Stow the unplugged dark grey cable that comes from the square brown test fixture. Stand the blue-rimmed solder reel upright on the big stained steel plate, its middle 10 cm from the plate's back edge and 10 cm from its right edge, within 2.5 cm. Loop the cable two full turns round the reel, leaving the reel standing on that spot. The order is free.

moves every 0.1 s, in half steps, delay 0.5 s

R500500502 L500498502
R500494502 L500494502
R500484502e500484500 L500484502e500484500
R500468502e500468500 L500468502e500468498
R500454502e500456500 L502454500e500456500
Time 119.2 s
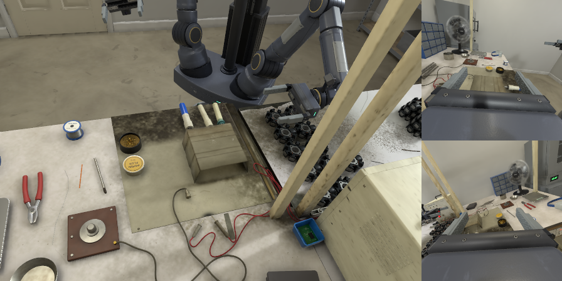C549 R436621488517507402404522485110e482593595 L558639413403507476476494597110e604595493

R502444502e504456502 L502444500e500454504
R502446502e502456502 L500446502e500454504
R500450502e500456502 L500452502e500456502
R500458500e500456500 L500458502e500458500
R500458500e500456500 L500456502e500456500
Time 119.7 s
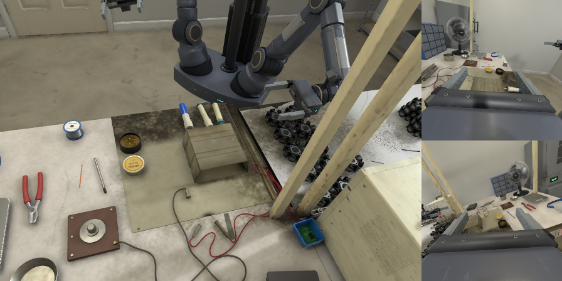C549 R436616488517507402404522485110e482590595 L558634413403507476476494597110e604592493

R502458502e500456500 L500456502e500456500
R500454502e500456500 L500454502e500456500
R500454502e500456500 L502456500e500456498
R500458502e500456498 L502458502e500456498
R500468502e498456498 L500468502e501458494
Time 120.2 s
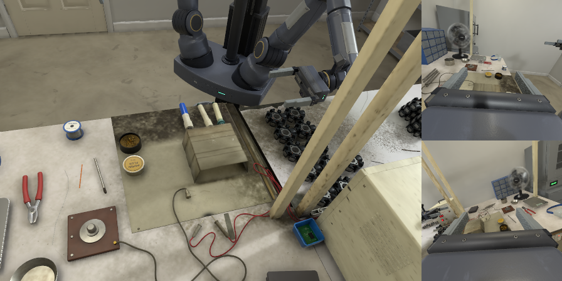C549 R436604488517507402404522485110e483579596 L558621413403507476476494597110e604580494

R500482502e496470498 L500482502e501472494
hold
hold
L500496502
hold
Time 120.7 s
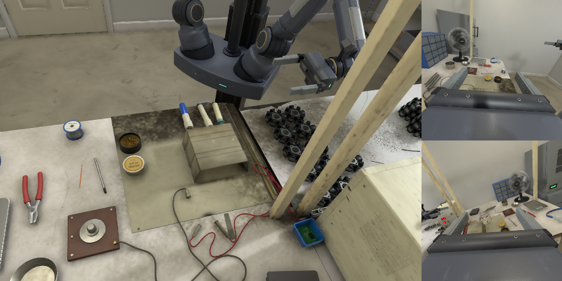C549 R436593488517507402404522485110e482568596 L558611413403507476476494597110e604569494

L500496502500500500482
L481504504500502498500
L453514508500502496500
L424524513501504492500
L406530515501504490500
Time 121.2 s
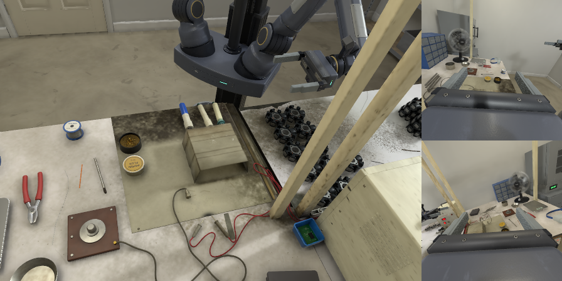C549 R436592488517507402404522485110e482564595 L558610413403507476476494597110e604566493

L395532516501506488500
L395534516503504488500
L395534516503504488500
L393534518501504488500
L395532516501502490500
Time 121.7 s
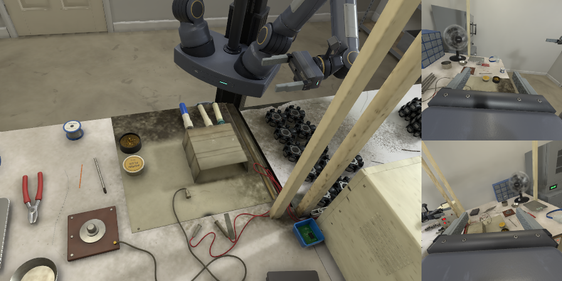C549 R436591488517507402404522485110e482564595 L547613414403511478478494597092e604565493

L393534518501502490500
L393534516501502488500
L393534516501500488500
L398532514501498490500
L395534516501498490500
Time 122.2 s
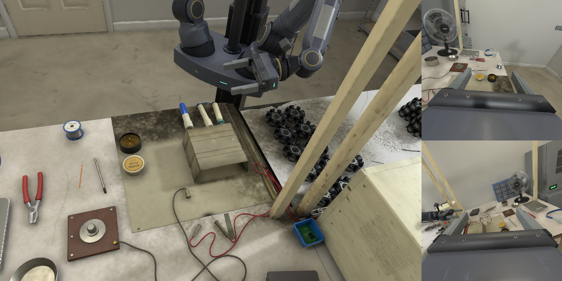C549 R436591488517507402404522485110e482564595 L520622418404521482481495598092e601566489

L396534514499498488500
L394534514499496488500
L396532512501494490500
L396534512501494490500
L398532512501492490500
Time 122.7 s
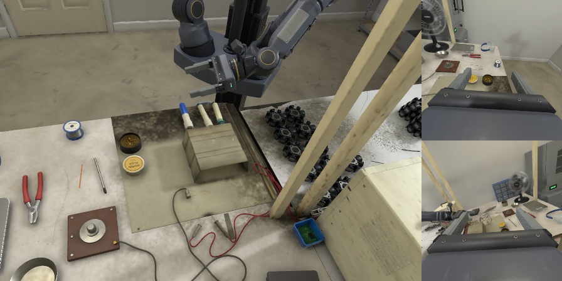C549 R436592488517507402404522485110e482564595 L490632421406531483481495598092e592570476

L396532512501492488500
L396532512501490488500
L396532510499490490500e388516509
L396532512499488490500
L396530510499488490500
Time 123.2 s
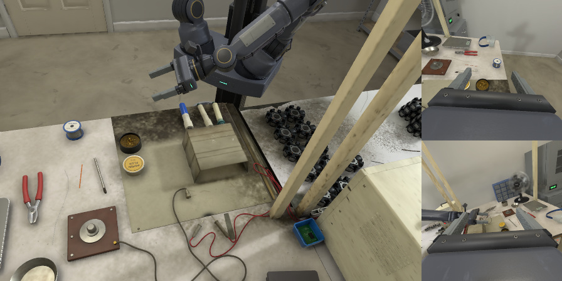C549 R436592488517507402404522485110e482564595 L465640424410540480477496597092e579574466

L401532506501488490500
R504498500 L401538502501486492500
L405544499501486492500
L408552497501486494500
L427560485500488496500
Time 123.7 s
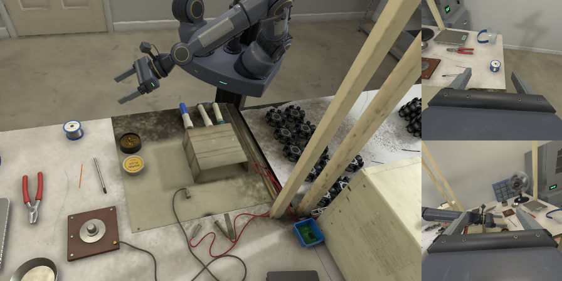C549 R436592488517507402404522485110e482564595 L438650428417549474469498595092e553580465

L439562485500490498500
L456558479500490500500
L468552480498492502500
L482534486
hold
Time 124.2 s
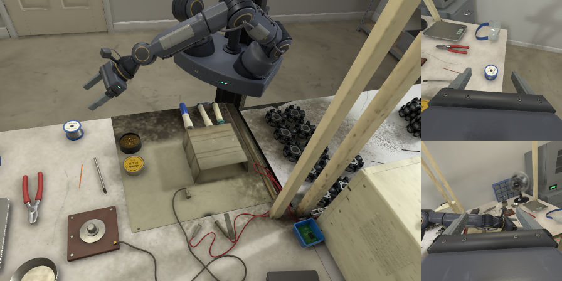C549 R436592488517507402404522485110e482564595 L413662428424556466459500591092e528594468

L502498496
hold
hold
hold
hold
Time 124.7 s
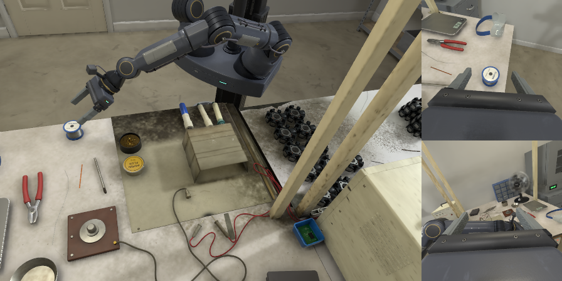C549 R436592488517507402404522485110e482564596 L404675425427556461453500588092e515610469

L504496500
hold
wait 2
L492520497
L481542492
L473560487
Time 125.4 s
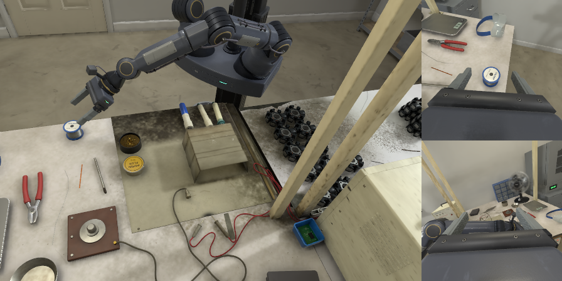C549 R436592488517507402404522485110e482564595 L404675424427556461453500588092e515610469

L472556485
L473552487
L475544487
L479532487
L485522490
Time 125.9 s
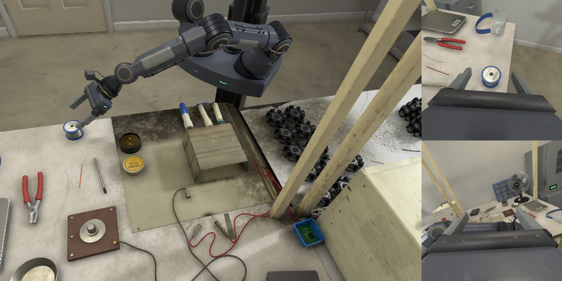C549 R436592488517507402404522485110e482564595 L401680423427556461453500588092e514615468

L493512495
hold
hold
hold
hold
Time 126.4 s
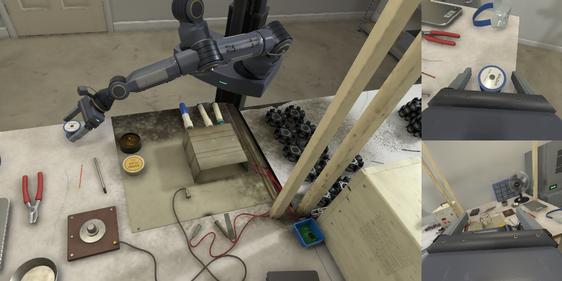C549 R436592488517507402404522485110e482564596 L394692420427556461453500588092e509636468

hold
L502498502
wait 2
L504496502
hold
L504496502500500500460
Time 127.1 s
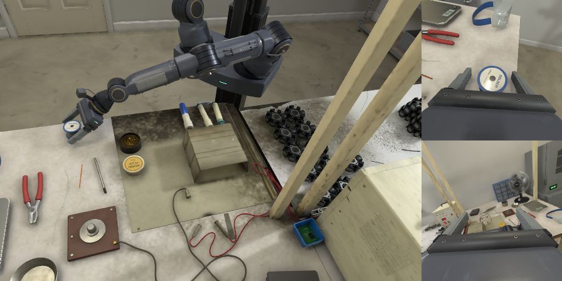C549 R436592488517507402404522485110e482564596 L394693419427556461453500588092e508641469

L502498502500500500460
L502498500500500500460
L502498500500500500462
L504498500
hold
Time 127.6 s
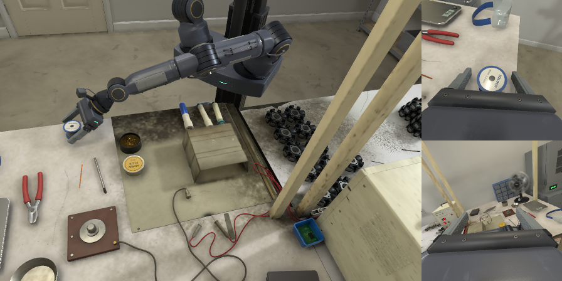C549 R436592488517507402404522485110e482564596 L394693419427556461453500588092e508641469

L506494501
L515474492
L528450481
L547432463500496502504
L566438453500492500500
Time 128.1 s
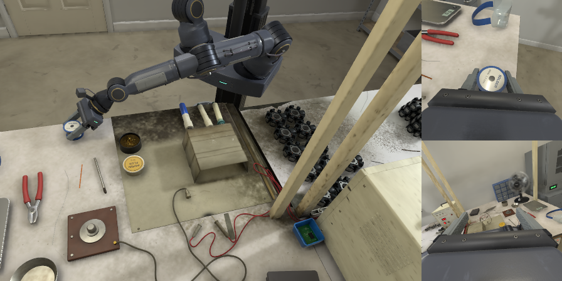C549 R436592488517507402404522485110e482564596 L393693419427556461453500588057e508641469

L582456441500486500500e539414478
L590476436500482500500
L593490432500482500500
L591494432500482500500
L593494430500480500500
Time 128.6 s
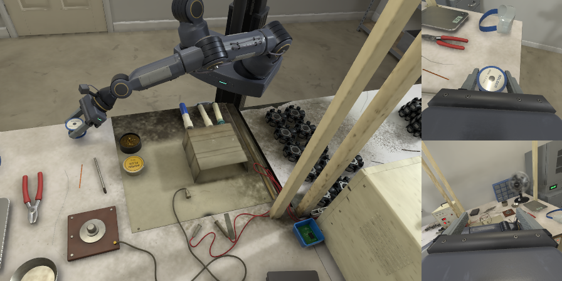C549 R436591488517507402404522485110e482564596 L400685414427556460452500588057e512631464

L592494434500480500500
L593494432500480500500
L591496432500480500500
L593496432500480500500
L593494432500482500500
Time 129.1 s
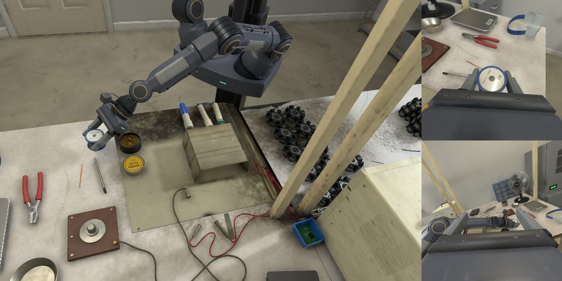C549 R436592488517507402404522485110e482564596 L422681397434556450439500579057e521613461

L592496434500482500500
L595498431498480500500
L586502438498482500500
L582508441500484500500
L570520450500490500500
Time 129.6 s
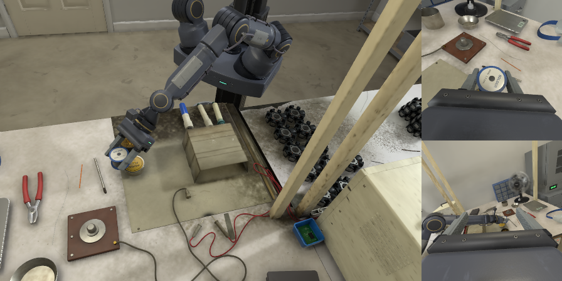C549 R436592488517507402404522485110e482564596 L446680380444556439426500568057e525605462

L555530462500494500500
L537536476e489532487
L524536485e485532494
L515532494e482530496
L506524499e486522500
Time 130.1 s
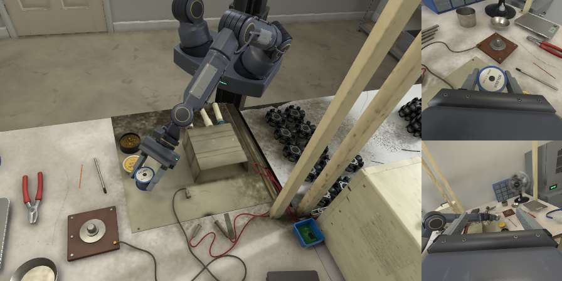C549 R436592488517507402404522485110e482564596 L467682363454556431417500556057e529604458

L502510502e490514499
Le496506500
Le500502498
Le502500498
Le500500498
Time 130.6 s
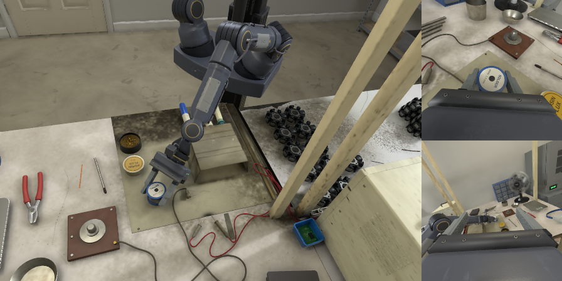C549 R436592488517507402404522485110e482564596 L475691358455556431416500554057e528611456

Le498502498
Le500502496
Le502502496
Le500502496
Le502500498
Le500500498
